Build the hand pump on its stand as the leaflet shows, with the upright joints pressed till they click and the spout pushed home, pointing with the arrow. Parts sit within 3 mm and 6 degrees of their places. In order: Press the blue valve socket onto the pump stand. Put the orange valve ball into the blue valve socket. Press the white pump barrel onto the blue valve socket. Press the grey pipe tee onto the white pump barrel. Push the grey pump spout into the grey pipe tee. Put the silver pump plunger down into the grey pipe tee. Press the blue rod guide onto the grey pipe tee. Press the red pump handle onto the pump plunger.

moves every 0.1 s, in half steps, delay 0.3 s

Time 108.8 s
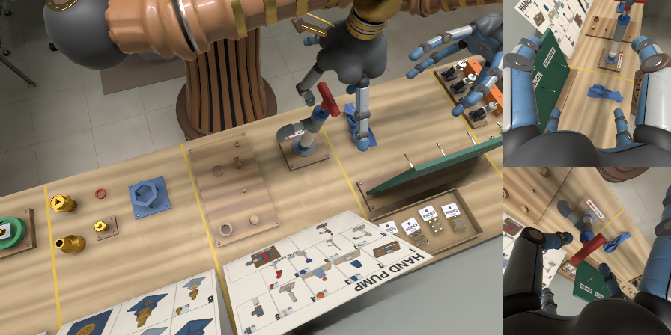C571 R549625337503600498594498533079t500451679i645500658m500550679r358500661e444572326 L620634352438559448422447534195t500610679i610500679m500390679r390500679e612656454

R456478531477500478500r499500499
R454484532475500476500
R455488534475500476500
R455492537477500478500
R455494537477500478500
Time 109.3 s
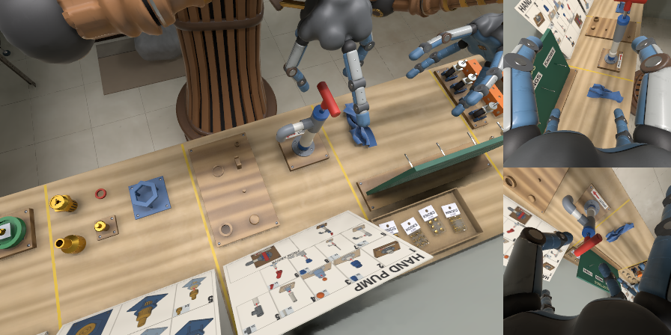C571 R542616342519596480594489534079t500451679i645500658m500550679r354500657e431567324 L620634353438559448422447534195t500610679i610500679m500390679r390500679e612655454

R459494531481500480500e460500499
R463494528483500483500e469498500
R471494521487500487500e480498501
R478496518492500494500
R486498511496500498500
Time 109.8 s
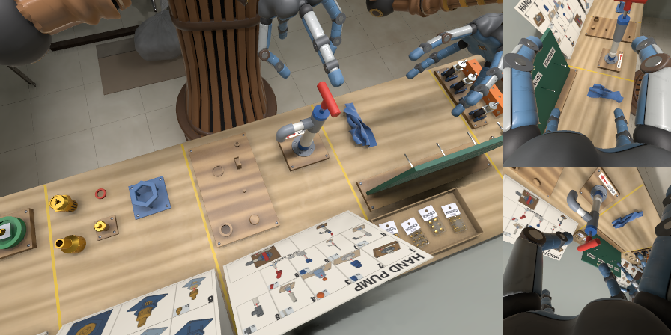C571 R531613350539583460590476537079t500451679i645500658m500550679r354500657e417567323 L620634353438559448422447534195t500610679i610500679m500390679r390500679e612655454

hold
hold
R497498503
hold
hold
